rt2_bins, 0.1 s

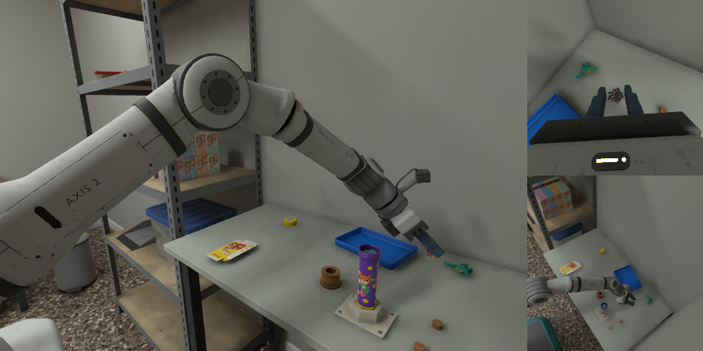R 805 -268 113, 44 -54 -72, -79 -62 -2, 31. Camera 162 -423 419, 66 71 -23, 73 -69 -4

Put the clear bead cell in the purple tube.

0 113 133 139 127 127 131 193
